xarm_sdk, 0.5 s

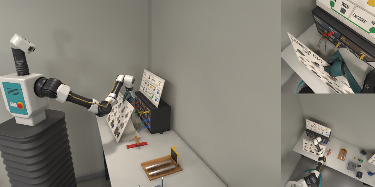R 497 -437 250, -15 59 -80, 71 -50 -50, 0, tips 15 38 124, 17 51 125, 4 49 125, -12 46 120, -27 49 109. Base. Camera -823 -1001 824, 90 29 -33, 30 -95 -2
arm.set_servo_cartesian([497.3, -437.1, 250.1, -147.9, -20.0, 42.7])
arm.set_gripper_position(0)
arm.move_thumb(15.2, 38.3, 124.2)
arm.move_index(16.8, 51.1, 125.2)
arm.move_middle(3.5, 48.8, 124.5)
arm.move_ring(-11.6, 45.9, 120.3)
arm.move_little(-27.1, 48.5, 109.3)
base.move(0.0, 0.0, 0.0)

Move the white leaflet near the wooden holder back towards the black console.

arm.set_servo_cartesian([501.3, -442.0, 250.7, -147.8, -19.9, 42.6])
arm.move_thumb(15.2, 65.3, 112.2)
arm.move_index(19.2, 36.2, 119.7)
arm.move_middle(4.1, 42.9, 120.9)
arm.move_ring(-11.4, 44.4, 119.4)
arm.move_little(-27.0, 49.1, 109.1)
